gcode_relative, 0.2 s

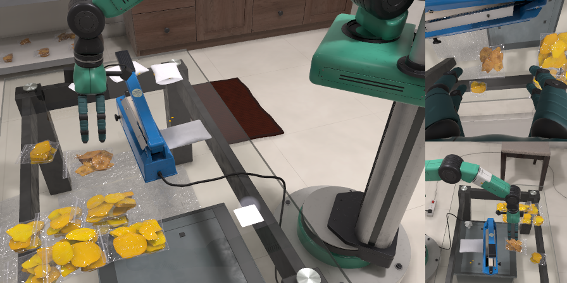R 597 440 147, 11 9 -99, -65 76 0, 118, tips 18 -67 147, 18 67 147, -18 67 147, -18 -67 147. Camera 7 1016 692, 34 -71 -62, -90 -43 -1

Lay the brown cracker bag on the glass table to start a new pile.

G91 G1 X13.5 Y0.6 Z-31.8 A0.0 B0.0 C0.0 S118.7
